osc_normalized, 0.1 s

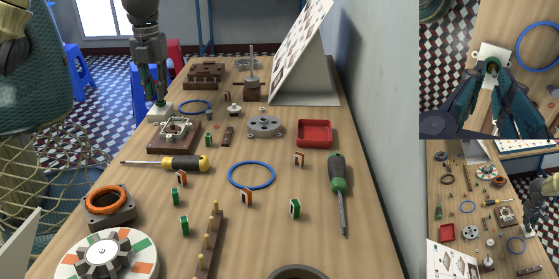R 530 -470 79, 0 0 -100, 94 -35 0, 20. Camera 562 -1341 423, 10 86 -51, 98 -16 -8

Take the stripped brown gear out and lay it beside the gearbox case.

[0.001, -0.002, 0.076, 0.000, 0.000, 0.000, 0.64]
